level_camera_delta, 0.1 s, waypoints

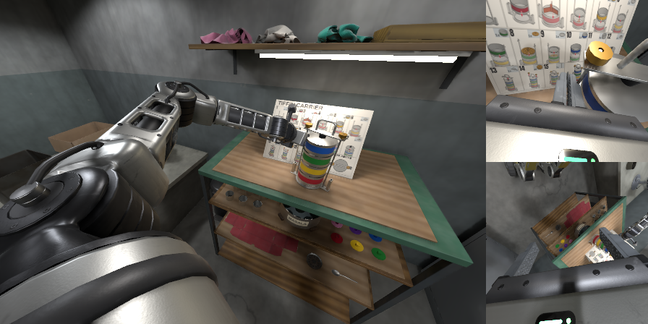R 309 82 -163, -26 85 46, -66 -50 55, 110. L 234 308 591, 62 50 60, 69 0 -72, 4. Base. Head 49 35. Camera 1350, 0 58 81, 100 0 0

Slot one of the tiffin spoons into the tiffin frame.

R500500500500501500500 L502506499500500500496 B500500500 E496499
